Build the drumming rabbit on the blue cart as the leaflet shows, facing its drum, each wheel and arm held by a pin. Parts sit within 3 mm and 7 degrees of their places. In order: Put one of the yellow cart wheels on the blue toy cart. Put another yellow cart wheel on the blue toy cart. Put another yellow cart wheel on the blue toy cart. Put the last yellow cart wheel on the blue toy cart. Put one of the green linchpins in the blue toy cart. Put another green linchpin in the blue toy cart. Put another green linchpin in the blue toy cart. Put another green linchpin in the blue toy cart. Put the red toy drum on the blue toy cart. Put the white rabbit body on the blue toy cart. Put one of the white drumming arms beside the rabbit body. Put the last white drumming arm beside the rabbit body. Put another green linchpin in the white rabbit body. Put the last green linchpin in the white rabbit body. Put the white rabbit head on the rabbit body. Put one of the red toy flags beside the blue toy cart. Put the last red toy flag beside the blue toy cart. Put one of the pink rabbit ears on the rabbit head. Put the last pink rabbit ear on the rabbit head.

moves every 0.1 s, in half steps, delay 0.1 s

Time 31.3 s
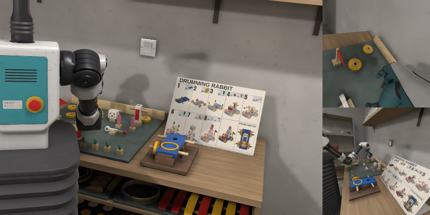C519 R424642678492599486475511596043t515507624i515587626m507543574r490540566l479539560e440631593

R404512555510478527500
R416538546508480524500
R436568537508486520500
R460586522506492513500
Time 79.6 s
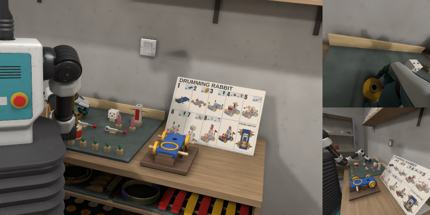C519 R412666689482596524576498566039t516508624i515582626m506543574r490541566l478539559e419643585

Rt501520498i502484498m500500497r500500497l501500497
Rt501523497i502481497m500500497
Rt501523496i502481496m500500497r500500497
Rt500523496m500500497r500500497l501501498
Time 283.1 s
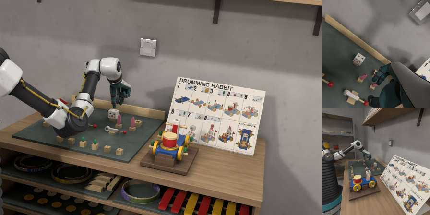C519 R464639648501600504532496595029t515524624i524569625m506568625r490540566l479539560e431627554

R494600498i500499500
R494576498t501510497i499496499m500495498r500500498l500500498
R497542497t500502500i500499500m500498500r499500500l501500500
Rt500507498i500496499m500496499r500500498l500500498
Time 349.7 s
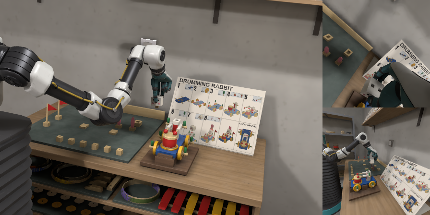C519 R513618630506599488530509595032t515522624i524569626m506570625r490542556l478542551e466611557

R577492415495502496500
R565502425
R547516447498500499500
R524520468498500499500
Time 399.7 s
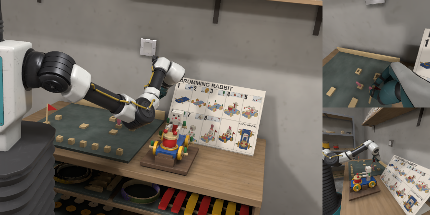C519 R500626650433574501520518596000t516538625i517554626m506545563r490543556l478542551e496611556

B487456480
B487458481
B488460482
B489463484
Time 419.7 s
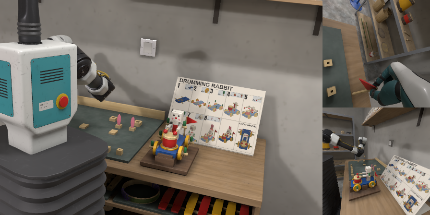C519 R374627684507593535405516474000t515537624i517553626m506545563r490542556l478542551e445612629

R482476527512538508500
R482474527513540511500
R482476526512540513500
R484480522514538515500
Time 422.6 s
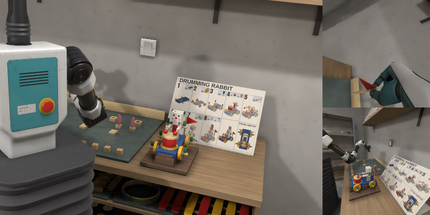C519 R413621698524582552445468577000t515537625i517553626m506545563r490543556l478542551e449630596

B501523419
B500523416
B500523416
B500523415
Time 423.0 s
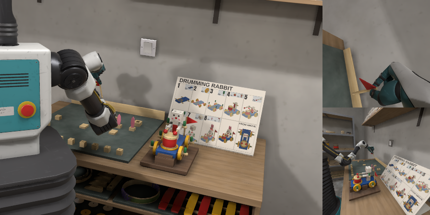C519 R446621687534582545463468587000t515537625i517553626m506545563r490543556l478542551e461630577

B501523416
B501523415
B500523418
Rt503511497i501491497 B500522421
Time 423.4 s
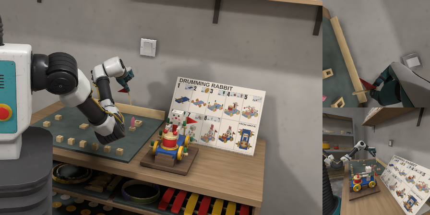C519 R481621666544582536485468593000t515537625i517553626m506545563r490543556l478542551e468630556

B500520427
B500519432
B500517438
B500515444
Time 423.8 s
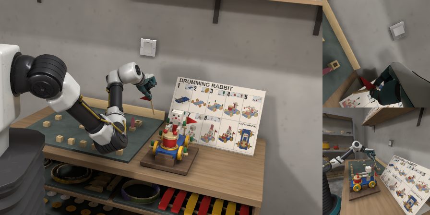C519 R505621641551582526505467594000t517538625i516554626m506545563r490543556l478542551e470630537

B500513452
B500511460
B500509469
B500506478
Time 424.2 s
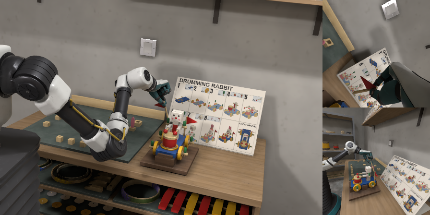C519 R518621623554582519517467593000t517538625i516554626m506545563r490543556l478542551e470630526

Rt501510497i502489497 B500504487
hold
hold
hold
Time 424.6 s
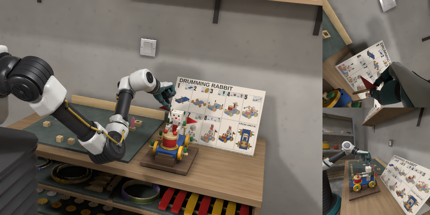C519 R521621619554582517521468592000t516538625i517554626m506545563r490543556l478542551e469630524

hold
hold
R493512502500498500500
R490530505497494501500
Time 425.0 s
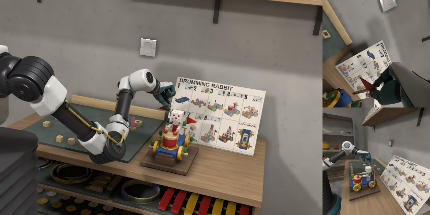C519 R521621619554582517520468592000t516537625i517553626m506545563r490543556l478542551e469630524

R492542506
R495536502
R496520501
R496506499
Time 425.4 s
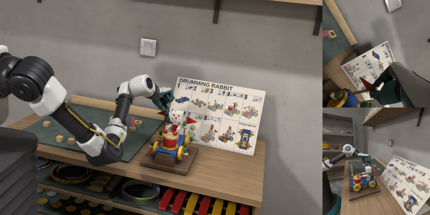C519 R520629620553583517518469593000t516537625i517553626m506545563r490543556l478542551e467632523

hold
hold
hold
R499498497498498499500
R499500497498496499500
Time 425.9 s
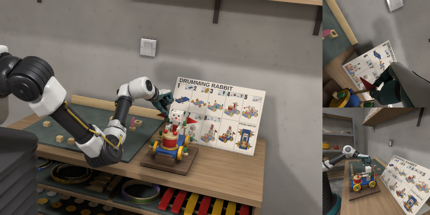C519 R520629620553583517518469593000t516537625i517553626m506545563r490543556l478542551e467632523

R497502497t500511496
R497504497
R495502496
hold
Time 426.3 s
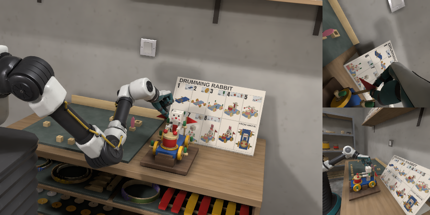C519 R520630620553583518517469594000t515538625i517553626m506545563r490543556l478542551e467632522

R494498498
R496498499499500502500
R498498499498500506500
R504496501495500507500
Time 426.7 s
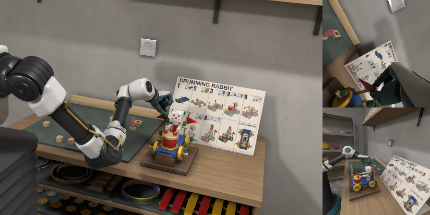C519 R519631620552584517517470594000t515538625i517553626m506545563r490543556l478542551e467632522

R508496503495500507500
R509496505495500509500
R507496505495500509500
R508496503495500509500
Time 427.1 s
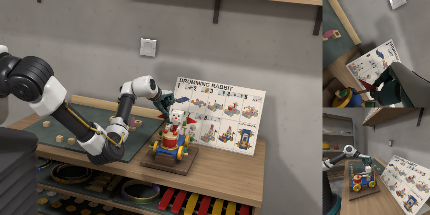C519 R521630621547587514519475595000t515538624i517553626m506545563r490543556l478542551e469630525

R508498503495500509500
R508498503495500509500
R507498505497500509500
R507498505497500509500t503510497
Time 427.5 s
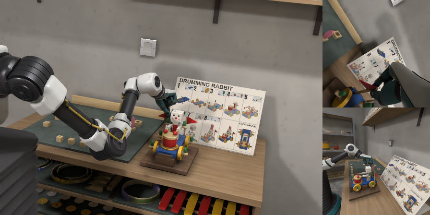C519 R522630621542590511520479596000t514538624i517553626m506545563r490543556l478542551e470627528

R507500505495500507500
R508500503495500507500
hold
hold
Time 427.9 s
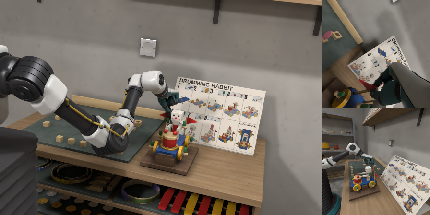C519 R524630622538592509521482596000t515538624i517553626m506545563r490543556l478542551e471625530

R498502499
hold
hold
R498496499
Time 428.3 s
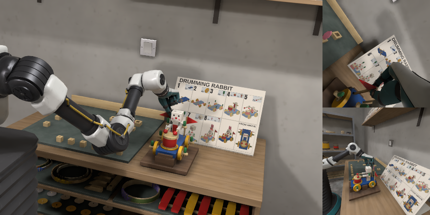C519 R524630622538592509521482596000t515538624i517553626m506545563r490543556l478542551e471625530

R498490499t504511497i501491497
R498484499
R498480499
R496482499
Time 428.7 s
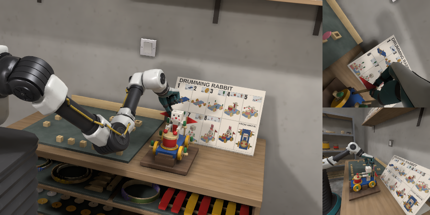C519 R524628622537592509521482596000t517538625i516554626m506545563r490543556l478542551e471624531

hold
hold
Rt501509497
hold
R495496496501500498500
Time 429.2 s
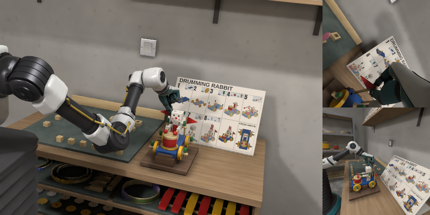C519 R524627622538592509521482596000t517538625i516555626m506545563r490543556l478542551e472624531

R491498495502500494500
R490500492505500491500
R489502494505500491500
R490502492506502489500
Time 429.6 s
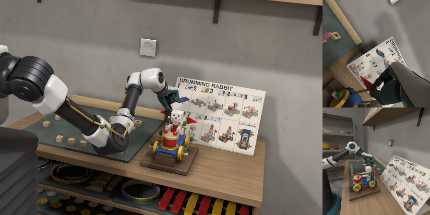C519 R523628622541591511520479596000t517538625i516554626m506545563r490543556l478542551e471626529

R487502493506502489500
R487504493506502489500
R487502493505500491500
R489502494505500491500
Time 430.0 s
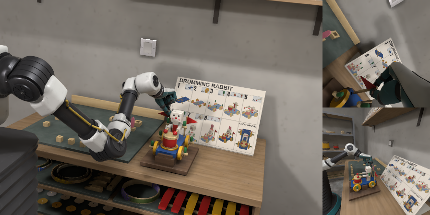C519 R521629621547587514520474595000t517538625i516554626m506545563r490543556l478542551e469630525

R489502494503500491500
R491500495503502491500t500510496i502489496
hold
hold
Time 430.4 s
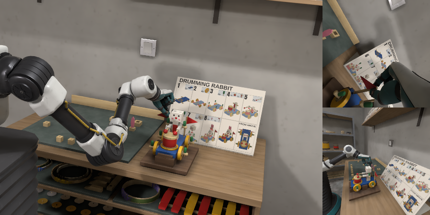C519 R520630620552584516519471594000t516538624i516554626m506545563r490543556l478542551e467632523

hold
hold
R496496499504500501500
R495498496506500500500
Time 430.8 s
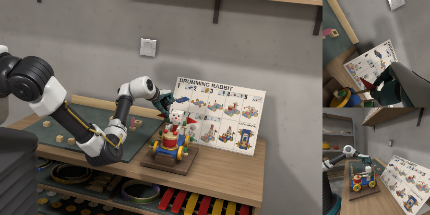C519 R520630620552584516519471594000t515538624i516554626m506545563r490543556l478542551e467632523

R495500496
R497502497502502501500
R498498499502502501500
hold
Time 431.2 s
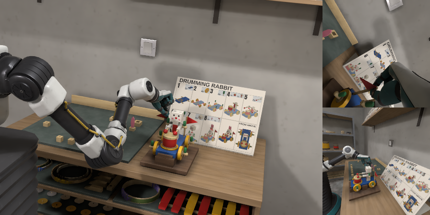C519 R520630620552584518520468593000t515538624i516554626m506545563r490543556l478542551e467633522

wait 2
R496496499
R496498501
hold
R498500499
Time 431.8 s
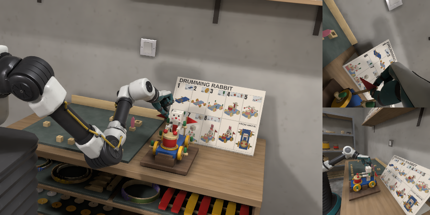C519 R519630620552583518520468593000t515538624i516554626m506545563r490543556l478542551e467633522

R496500499
R495500496
hold
hold
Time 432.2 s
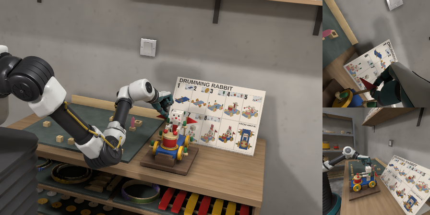C519 R519631620552583518520468593000t515538624i516554626m506545563r490543556l478542551e467633521

hold
hold
hold
R500494500499500502500
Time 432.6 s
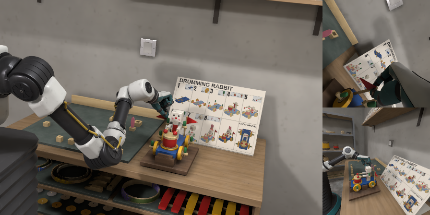C519 R519631620552583518520468593000t515538624i516554626m506545563r490543556l478542551e467633521

R502494501498500506500
R504494501497500508500
R502494501495500507500
R503494499495500507500
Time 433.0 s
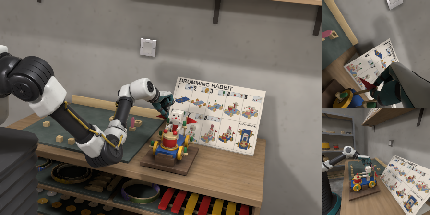C519 R520631620549585517521470593000t515538624i516554626m506545563r490543556l478542551e468632523

R504494499497500508500
R504494499497500508500
R504494501497500508500t502509497
R503494503497500508500
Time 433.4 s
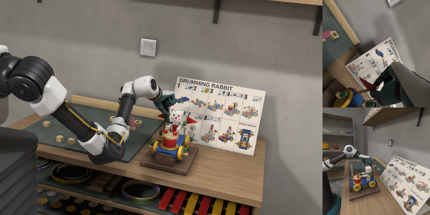C519 R521631621545588515522473594000t515538624i516554626m506545563r490543556l478542551e469629525

R505496504495500507500
R508496503495500509500
R508496503495500509500
R508494503495500509500
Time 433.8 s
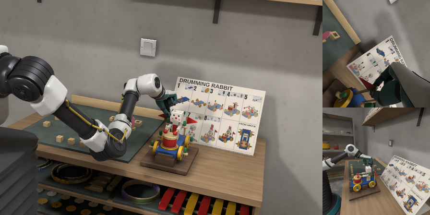C519 R522631622540591512524477594000t516538624i516554626m506545563r490543556l478542551e471627528

R506496502495500507500
R504494501498500506500
hold
hold
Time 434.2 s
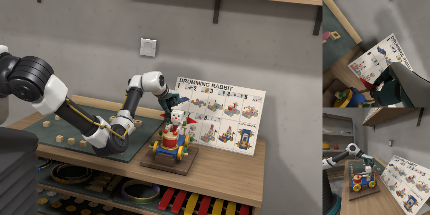C519 R524631622535593510525481595000t516538624i516554626m506545563r490543556l478542551e471625530

hold
hold
hold
R500498500497500503500
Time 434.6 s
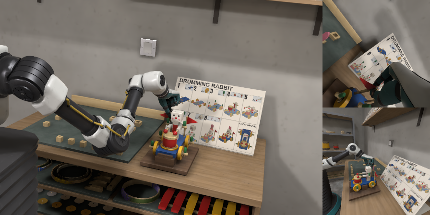C519 R524631622535593510525481595000t516538624i516554626m506545563r490543556l478542551e471625530

R503500503495500507500
R507500505495500509500
R507498505495500507500
R506498502495502507500
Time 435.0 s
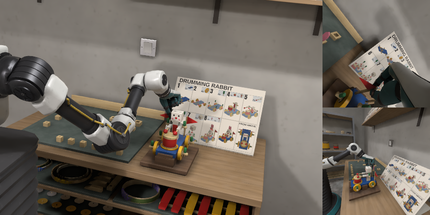C519 R525632623531595507525485596000t516538624i516554626m506545563r490543556l478542551e472623533

R505498504495502509500
R505498504495502509500
R505498504495500507500
R504502501496500505500
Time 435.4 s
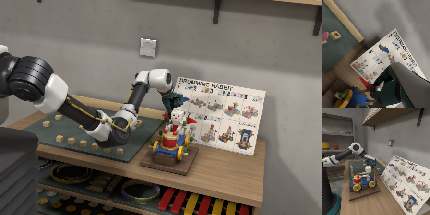C519 R526632624526597503527490596000t516538624i516554626m506545563r490543556l478542551e472620536

R502502501499500504500
hold
R499498497
hold
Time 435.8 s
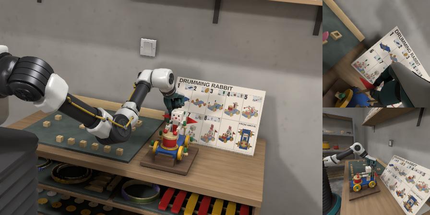C519 R527633624524597502527491596000t516538624i516554626m506545563r490543556l478542551e472619537

hold
hold
Rt501506498i501493498
Rt500501500i500499500
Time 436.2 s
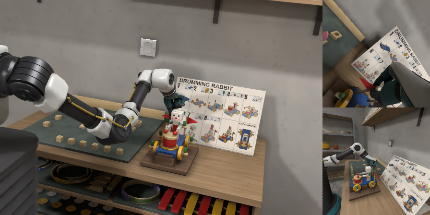C519 R527633624524597502527491596000t516538624i516554626m506545563r490543556l478542551e472619537

R496496499t500498500i500502500
Rt500496500i500503500
Rt500493500i499511500m500499502r500499501l500499501
Rt500493500i498515500m500499505r500499502l500500503
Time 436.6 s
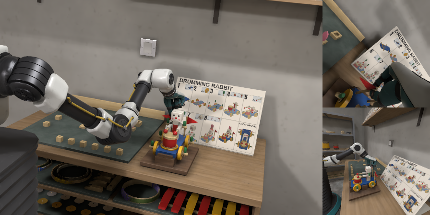C519 R527633624524597502527491596000t515534624i517554626m506545563r490543556l478542551e472619537

Rt500497500i499510499m500498507r500498506l500498505
Rt500501500i500500499m500498505r500499504l500499503
Ri500496499m500498504r500497504l501498505
Rm500500502r500498503
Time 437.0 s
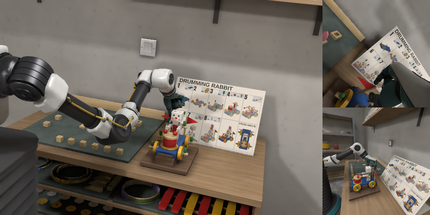C519 R527633624524597502527491596008t515531624i515565626m506543570r490541561l478540555e472619537

Rm500500502r500499503l501499503
Ri500499500m500501502r500500502l500500502
Rr500500502
Rt500499500i500501500m500501502r500501502
R499478497i500501500
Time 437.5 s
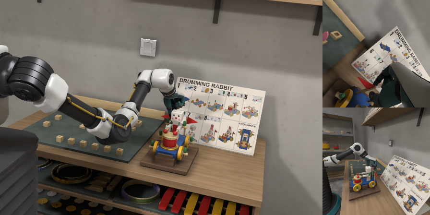C519 R527633624524597502527491596006t516532624i515562626m507543573r490539565l478539560e472619537

R496454499
R475448517501502503500
R447464541502502507500
R422490564505500510500
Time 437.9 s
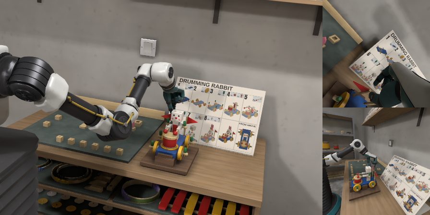C519 R523626627522598503528491596007t515531624i515563626m507543574r490540566l478539560e470616542

R412508573507500511500
R412528573505502510500
R416542570505502510500
R417552566505502510500
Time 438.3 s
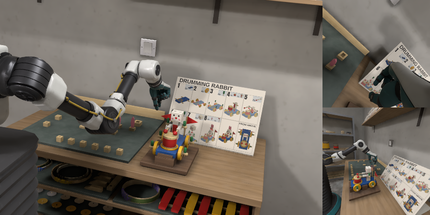C519 R506631642514599506530490595007t515531624i515563626m507543574r490540566l478539560e457617552

R420554565507500509500
R419554567507500509500
R420556565506502508500
R427558557506502508500
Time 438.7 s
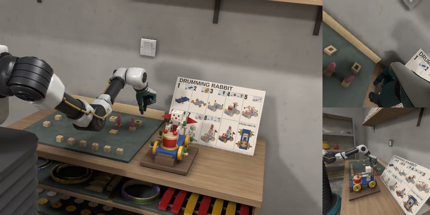C519 R490643656507599509531489594007t515531624i515563626m507543574r490540566l478539560e446617559

R444558544504500506500
R465558526503500503500
R486550510
R496532499
